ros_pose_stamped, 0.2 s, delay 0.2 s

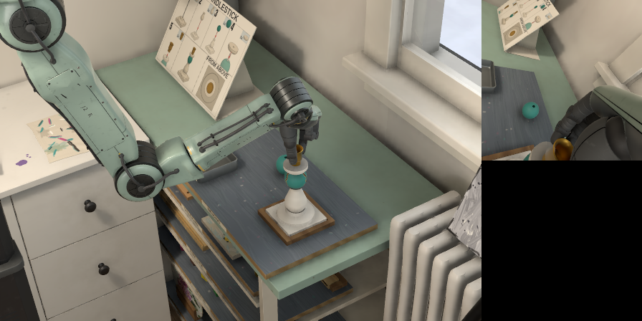R 597 -22 230, 0 0 -100, 70 71 0, 22, tips 20 35 149, 31 76 150, 8 77 150, -13 52 68. Camera -182 -1265 1356, 36 70 -62, 87 -49 -5
pose: {position: {x: 0.5968, y: -0.0219, z: 0.2301}, orientation: {x: 0.378, y: 0.926, z: 0.000, w: 0.002}}
gripper: {position: 0.0223}
thumb: {thumb_x: 0.0202, thumb_y: 0.0349, thumb_z: 0.1486}
index: {index_x: 0.0306, index_y: 0.0761, index_z: 0.1498}
middle: {middle_x: 0.0083, middle_y: 0.0765, middle_z: 0.1495}
ring: {ring_x: -0.0134, ring_y: 0.0519, ring_z: 0.0675}

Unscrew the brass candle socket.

pose: {position: {x: 0.5973, y: -0.0219, z: 0.2312}, orientation: {x: 0.059, y: 0.998, z: 0.000, w: -0.002}}
gripper: {position: 0.0074}
thumb: {thumb_x: 0.0187, thumb_y: 0.0492, thumb_z: 0.1447}
index: {index_x: 0.0297, index_y: 0.0696, index_z: 0.1478}
middle: {middle_x: 0.0082, middle_y: 0.0708, middle_z: 0.1475}
ring: {ring_x: -0.0133, ring_y: 0.0520, ring_z: 0.0675}
